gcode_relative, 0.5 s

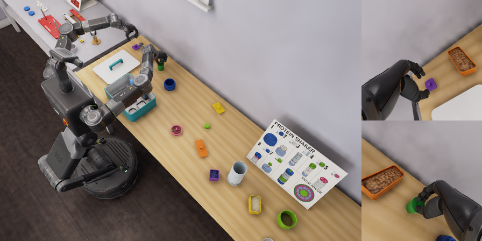R 688 11 65, 1 2 -100, 100 3 1, 9, tips 16 33 124, 24 55 125, 6 58 125, -10 43 56, -22 42 51. L 660 285 134, 1 0 -100, -100 2 -1, 40, tips 15 -19 124, 24 -75 125, 7 -74 125, -10 -40 66, -22 -39 59. Base. Camera -151 -1075 1435, 37 39 -84, 72 -69 0

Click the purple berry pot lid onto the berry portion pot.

T1 G91 G1 X-3.4 Y-0.3 Z39.5 A0.2 B-0.1 C1.0 S0.0
T2 G91 G1 X27.5 Y23.0 Z-58.3 A-0.1 B0.2 C1.0 S39.8
